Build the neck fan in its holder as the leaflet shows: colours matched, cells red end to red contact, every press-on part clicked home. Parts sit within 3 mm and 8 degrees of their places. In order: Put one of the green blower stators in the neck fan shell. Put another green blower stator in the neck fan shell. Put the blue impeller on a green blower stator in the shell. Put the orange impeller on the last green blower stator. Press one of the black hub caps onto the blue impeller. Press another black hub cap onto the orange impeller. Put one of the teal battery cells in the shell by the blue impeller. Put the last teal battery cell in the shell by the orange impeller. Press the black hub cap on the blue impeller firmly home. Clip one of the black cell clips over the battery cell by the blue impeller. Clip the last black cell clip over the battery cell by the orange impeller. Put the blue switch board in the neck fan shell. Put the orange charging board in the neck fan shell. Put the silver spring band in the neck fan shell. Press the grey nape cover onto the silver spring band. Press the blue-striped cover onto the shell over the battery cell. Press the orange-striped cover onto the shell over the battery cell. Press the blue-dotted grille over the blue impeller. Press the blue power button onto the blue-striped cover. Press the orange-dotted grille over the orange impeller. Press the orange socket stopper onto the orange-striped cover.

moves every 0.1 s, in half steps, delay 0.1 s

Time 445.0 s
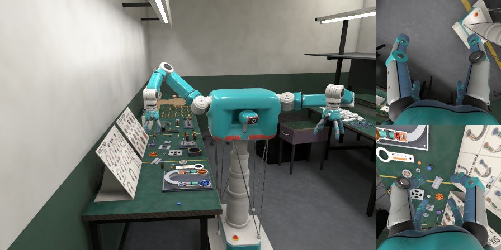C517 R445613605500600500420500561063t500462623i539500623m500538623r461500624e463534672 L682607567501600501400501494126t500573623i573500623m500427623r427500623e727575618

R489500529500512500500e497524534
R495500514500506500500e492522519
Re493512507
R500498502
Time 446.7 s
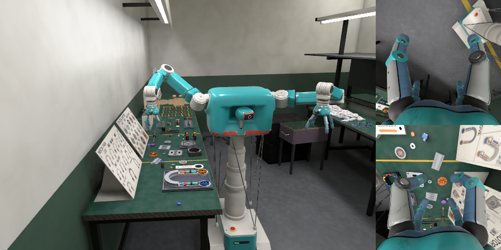C517 R442613637500600500424500565063t500462623i539500623m500538623r461500624e460539705 L680607594501600501400501494126t500573623i573500623m500427623r427500623e725575646

B442500500
B438500500
B435500500
B432500500
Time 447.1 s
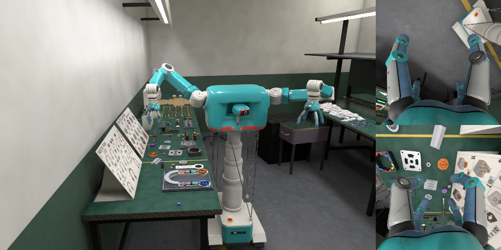C517 R440613667500600500424500565063t500462623i539500623m500538623r461500624e459539732 L678607624501600501400501494126t500573623i573500623m500427623r427500623e724575672

B430500500
B428500500
B426500500
B425500500
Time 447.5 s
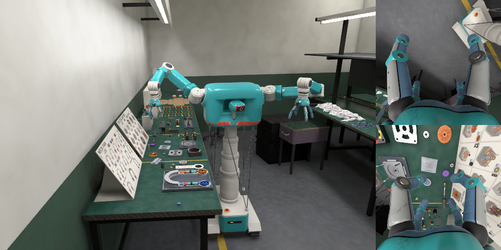C517 R439613694500600500424500565063t500462623i539500623m500538623r461500624e457539763 L677607652501600501400501494126t500573623i573500623m500427623r427500623e722575703

B427500500
B427500500
B427500500
B429500500
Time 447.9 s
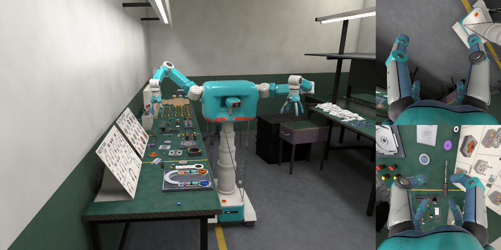C517 R437613730500600500424500565063t500462623i539500623m500538623r461500624e455539794 L675607687501600501400501494126t500573623i573500623m500427623r427500623e720575735

B431500500
B434500500
B436500500
B441500500
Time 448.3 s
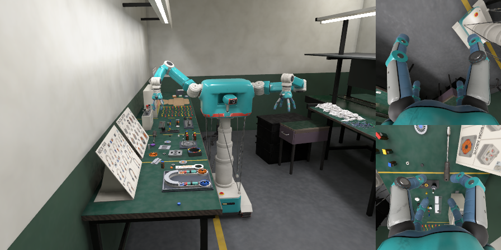C517 R435613758500600500424500565063t500462623i539500623m500538623r461500624e454539823 L673607715501600501400501494126t500573623i573500623m500427623r427500623e718575764

B445500500
B449500500
B454500500
B459500500
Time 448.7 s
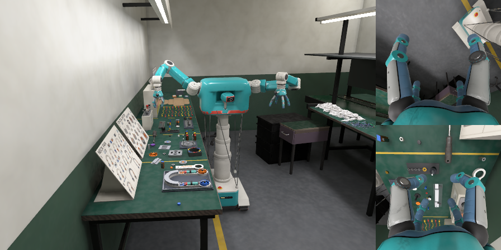C517 R434613777500600500424500565063t500462623i539500623m500538623r461500624e452539845 L672607734501600501400501494126t500573623i573500623m500427623r427500623e717575786

B465500500
B471500500
B477500500
B483500500
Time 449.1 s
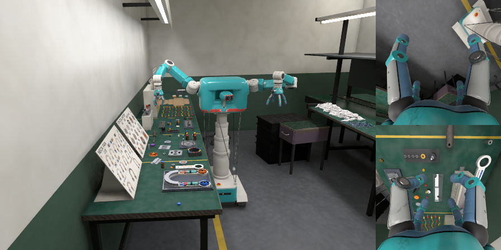C517 R434613790500600500424500565063t500462623i539500623m500538623r461500624e452539858 L672607747501600501400501494126t500573623i573500623m500427623r427500623e717575799

B489500500
hold
hold
hold
